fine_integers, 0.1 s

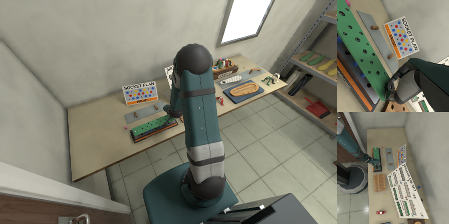R 517 -85 870, 6 -28 -96, 98 18 0, 12, tips 11 27 124, 16 63 125, 6 44 63. Base. Head -23 52. Camera 10 144 1621, 57 -24 -79, -38 -92 0
51736,-8509,86999,18530,22319,-2708,1190,1089,2651,12425,1633,6292,12515,643,4390,6339,0,0,0,-3949,9067

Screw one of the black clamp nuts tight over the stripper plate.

51691,-8810,87051,20569,21731,-2048,0,1846,4778,11772,1897,4227,11753,641,4440,6284,-1,0,-1,-3927,9081
